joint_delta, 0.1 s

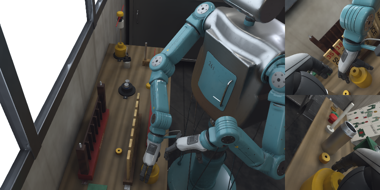R joints 55 -4 -83 62 30 -49 38, 472 129 53, 0 0 -100, 77 64 0, 94, tips 15 -8 124, 21 101 126, 4 101 125. L joints 15 27 -1 130 45 -99 -6, 398 230 228, 0 0 -100, -82 57 0, 96, tips 15 12 123, 21 -106 124, 4 -106 125. Torso joints 415. Base. Camera 805 685 1065, -33 -66 -68, -91 41 4

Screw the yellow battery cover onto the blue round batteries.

R503499491494504509505499t500500500i500500500m500500500 L499500500499500501499500 B500500500
